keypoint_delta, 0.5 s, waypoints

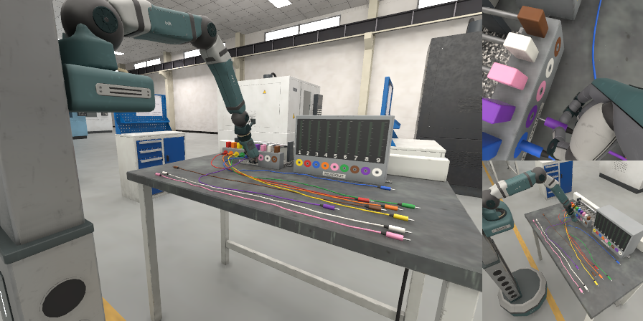R 41 217 1102, -15 65 75, 57 67 -47, 1, tips 18 34 106, 19 56 108, 6 45 62. Base. Camera 260, 0 20 98, 100 0 0

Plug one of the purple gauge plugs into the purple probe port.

R505500505500504496496497502t500503499i500496498m500499501 B500500500
